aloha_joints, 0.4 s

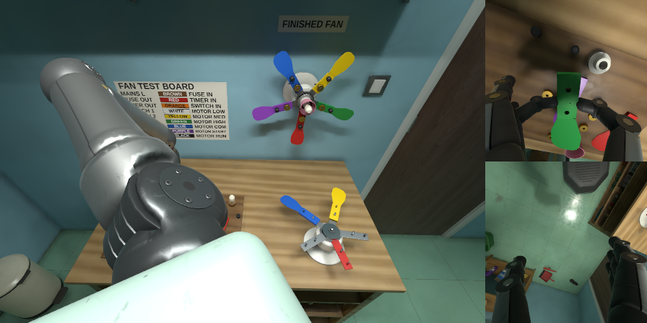R joints -39 143 49 101 -77 36 54, 521 -270 453, 0 0 -100, 0 100 0, 126, tips 0 -75 145, 23 74 147, 0 74 147, -23 74 147. L joints 55 112 -114 96 -33 7 -123, 96 683 78, -2 2 -100, 95 -30 -2, 25, tips 0 24 128, 23 -84 142, 0 -18 130, -23 -85 142. Torso joints 874. Base. Head 64 42. Camera 88 76 787, 33 66 -67, 90 -44 0
[0.952, 1.960, -1.990, 1.671, -0.573, 0.116, -2.150, 0.20, 0.000, 0.024, 0.128, 0.023, -0.084, 0.142, 0.000, -0.018, 0.130, -0.023, -0.085, 0.142, -0.686, 2.493, 0.854, 1.765, -1.344, 0.635, 0.937, 1.00, 0.000, -0.075, 0.145, 0.023, 0.074, 0.147, 0.000, 0.074, 0.147, -0.023, 0.074, 0.147, 0.874, 0.000, 0.000, 0.000, 1.114, 0.739]

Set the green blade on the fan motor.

[1.042, 1.879, -1.806, 1.856, -0.834, -0.044, -1.694, 0.08, 0.000, 0.018, 0.126, 0.023, -0.077, 0.145, 0.000, -0.009, 0.126, -0.023, -0.086, 0.142, -0.683, 2.492, 0.855, 1.766, -1.346, 0.637, 0.937, 1.00, 0.000, -0.075, 0.145, 0.023, 0.074, 0.147, 0.000, 0.074, 0.147, -0.023, 0.074, 0.147, 0.873, 0.000, 0.000, 0.000, 1.113, 0.739]
